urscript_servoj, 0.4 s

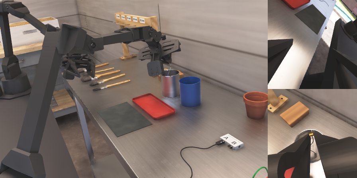R joints 33 36 62 -3 38 165, 619 -113 134, 60 36 -71, 68 -70 22, 6. L joints 34 11 124 95 45 77, 344 106 91, 6 -89 -45, -90 -25 37, 66. Camera 135 -925 436, 35 86 -39, 90 -42 -13
servoj([0.5779, 0.6200, 1.0869, -0.0484, 0.6561, 2.8866]) # right
rq_move(231) # right
servoj([0.5925, 0.1845, 2.1634, 1.6570, 0.7822, 1.3479]) # left
rq_move(0) # left

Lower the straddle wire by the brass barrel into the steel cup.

servoj([0.5778, 0.6250, 1.1012, -0.0511, 0.6394, 2.8896]) # right
rq_move(242) # right
